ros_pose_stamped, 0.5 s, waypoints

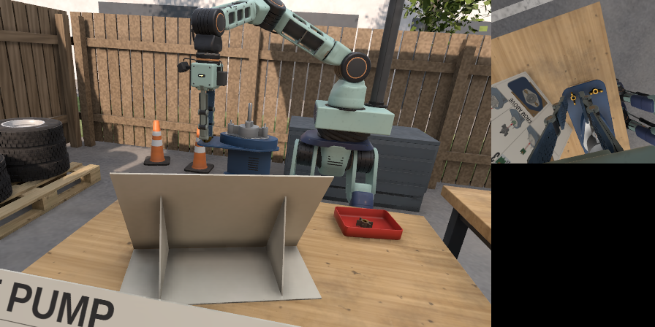R 445 -422 270, 0 0 -100, -100 3 0, 28. Base. Camera 1276 -177 479, -93 -14 -33, -17 98 7
pose: {position: {x: 0.4452, y: -0.4224, z: 0.2701}, orientation: {x: -0.696, y: 0.718, z: 0.001, w: 0.002}}
gripper: {position: 0.0284}
base: {forward: 0.0000, left: 0.0000, turn_left: 0.000}

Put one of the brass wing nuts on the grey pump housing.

pose: {position: {x: 0.4452, y: -0.4226, z: 0.2587}, orientation: {x: -0.696, y: 0.718, z: -0.001, w: -0.003}}
gripper: {position: 0.0004}
base: {forward: 0.0002, left: -0.0001, turn_left: 0.000}
